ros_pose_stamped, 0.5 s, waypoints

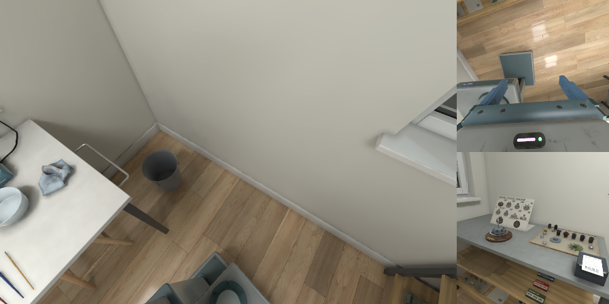R 269 -226 328, 0 0 -100, 0 -100 0, 110. Base. Head 135 60. Camera -124 198 753, -35 35 -87, 71 71 0
pose: {position: {x: 0.2689, y: -0.2264, z: 0.3285}, orientation: {x: 1.000, y: 0.000, z: 0.000, w: 0.000}}
gripper: {position: 0.1100}
base: {forward: 0.0000, left: 0.0000, turn_left: 0.000}
head: {pan: 2.355, tilt: 1.045}

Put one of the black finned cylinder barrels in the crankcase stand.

pose: {position: {x: 0.2690, y: -0.2272, z: 0.3286}, orientation: {x: 1.000, y: 0.000, z: 0.000, w: 0.000}}
base: {forward: -0.0408, left: -0.0036, turn_left: 0.184}
head: {pan: 2.353, tilt: 1.045}
